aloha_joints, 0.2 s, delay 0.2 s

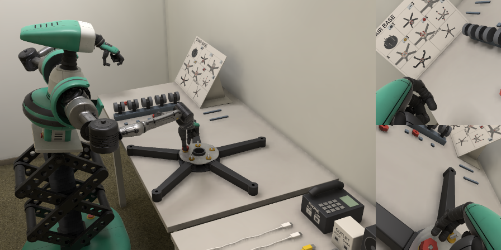R joints 127 87 -118 111 114 -57 -45, 470 -315 76, 1 -1 -100, 50 87 -1, 36, tips 15 21 124, 24 72 126, 7 72 126, -10 40 66, -21 39 60. L joints 112 123 -80 124 104 -70 -13, 356 462 182, 1 1 -100, -97 26 -1, 21, tips 17 -22 107, 17 -72 108, 7 -44 75, -9 -40 66, -22 -39 60. Torso joints 164. Base. Camera -54 -1736 954, 31 83 -46, 93 -37 -3
[1.952, 2.143, -1.396, 2.167, 1.811, -1.222, -0.235, 0.22, 0.017, -0.022, 0.107, 0.017, -0.072, 0.108, 0.007, -0.044, 0.075, -0.009, -0.040, 0.066, -0.022, -0.039, 0.060, 2.213, 1.525, -2.055, 1.933, 1.991, -0.998, -0.788, 0.37, 0.015, 0.021, 0.124, 0.024, 0.072, 0.126, 0.007, 0.072, 0.126, -0.010, 0.040, 0.066, -0.021, 0.039, 0.060, 0.164, 0.000, 0.000, 0.000]

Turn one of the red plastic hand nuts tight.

[1.949, 2.142, -1.403, 2.167, 1.807, -1.216, -0.236, 0.22, 0.016, -0.022, 0.107, 0.017, -0.071, 0.108, 0.006, -0.044, 0.075, -0.010, -0.040, 0.065, -0.021, -0.039, 0.059, 2.089, 1.173, -2.018, 1.546, 2.323, -1.477, -1.735, 0.37, 0.015, 0.021, 0.124, 0.024, 0.072, 0.125, 0.007, 0.072, 0.126, -0.010, 0.040, 0.066, -0.021, 0.039, 0.060, 0.166, 0.000, 0.000, 0.000]
